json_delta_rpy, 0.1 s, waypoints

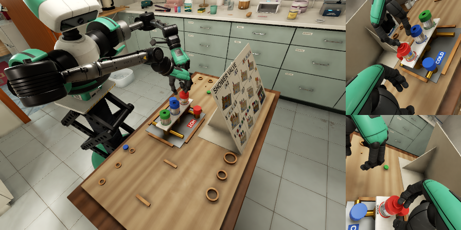R 528 27 167, 0 0 -100, 72 70 0, 29, tips 15 25 125, 24 69 125, 6 69 125, -10 41 63, -22 40 58. L 469 182 142, 0 0 -100, -70 71 0, 36, tips 15 -21 124, 23 -72 125, 6 -72 125, -10 -40 66, -22 -39 60. Base. Camera 738 -545 604, -30 66 -69, 94 34 -8

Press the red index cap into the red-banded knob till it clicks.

{"right": {"position": {"x": -1.0, "y": -2.9, "z": -16.9}, "rotation": {"roll": 0.0, "pitch": -0.4, "yaw": 0.6}, "grip": 0.31, "thumb": {"thumb_x": -0.1, "thumb_y": 0.2, "thumb_z": 0.0}, "index": {"index_x": 0.0, "index_y": 0.4, "index_z": -0.1}, "middle": {"middle_x": 0.0, "middle_y": 0.3, "middle_z": 0.0}, "ring": {"ring_x": 0.0, "ring_y": 0.0, "ring_z": 2.0}, "little": {"little_x": 0.3, "little_y": 0.0, "little_z": 0.3}}, "left": {"position": {"x": 0.0, "y": 0.2, "z": 0.1}, "thumb": {"thumb_x": 0.1, "thumb_y": 0.2, "thumb_z": 0.0}, "index": {"index_x": 0.0, "index_y": -0.2, "index_z": 0.0}, "middle": {"middle_x": 0.0, "middle_y": -0.1, "middle_z": 0.0}, "ring": {"ring_x": -0.3, "ring_y": -0.2, "ring_z": -0.6}, "little": {"little_x": 0.8, "little_y": 0.0, "little_z": -1.1}}}
